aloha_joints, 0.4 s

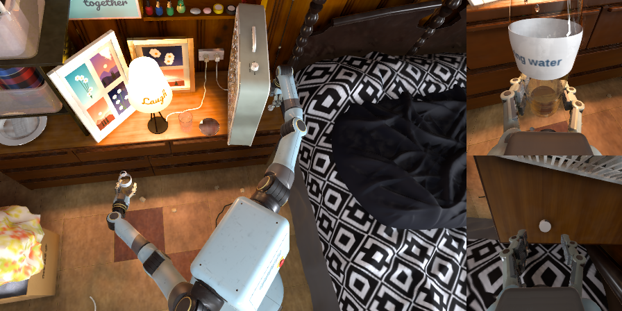R joints 42 75 40 62 -95 -94, 356 -825 635, 0 1 -100, 72 -70 0, 62. L joints 54 -8 39 64 -49 -95, 731 -25 465, 48 -78 -40, -87 -49 -9, 57. Torso joints 125. Camera 124 183 1942, 16 -41 -90, -83 -55 10
[0.941, -0.145, 0.676, 1.125, -0.858, -1.660, 0.55, 0.739, 1.305, 0.692, 1.085, -1.655, -1.642, 0.59, 0.125]

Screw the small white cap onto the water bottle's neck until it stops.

[0.940, -0.145, 0.678, 1.124, -0.859, -1.659, 0.51, 0.809, 1.228, 0.585, 0.982, -1.593, -1.705, 0.50, 0.125]
